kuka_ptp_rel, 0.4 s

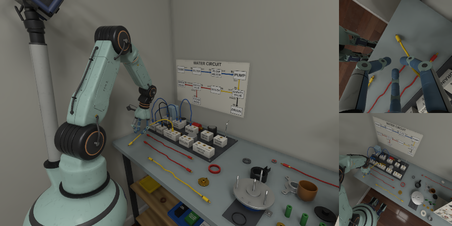R joints -24 23 113 16 47 10, 333 230 110, -24 18 -95, 97 5 -24, 23, tips 0 -20 147, 17 10 147, -17 10 147. Torso joints 274. Base. Camera -154 -593 590, 62 69 -38, 73 -68 -5

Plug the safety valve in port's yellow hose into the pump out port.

PTP_REL {A1 -8.18, A2 5.83, A3 -0.21, A4 0.69, A5 -4.14, A6 30.35}
GRIP(23.5)
